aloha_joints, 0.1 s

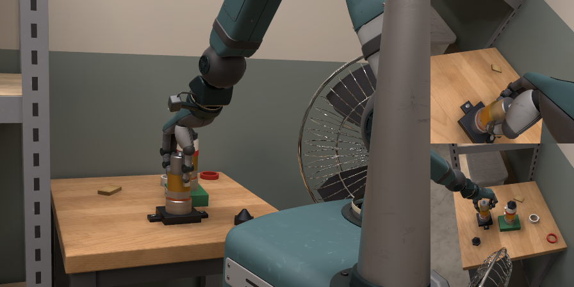R joints 0 19 126 -1 0, 555 17 93, 0 0 -100, 100 0 0, 38, tips 16 16 124, 21 69 125, 4 69 125. Torso joints 625. Camera -292 488 334, 82 -54 -19, -54 -84 5
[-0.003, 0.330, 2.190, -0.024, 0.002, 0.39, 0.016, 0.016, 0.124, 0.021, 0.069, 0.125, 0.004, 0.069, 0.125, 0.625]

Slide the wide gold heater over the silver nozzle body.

[-0.003, 0.327, 2.190, -0.021, 0.002, 0.24, 0.016, 0.026, 0.123, 0.021, 0.063, 0.124, 0.004, 0.065, 0.124, 0.625]
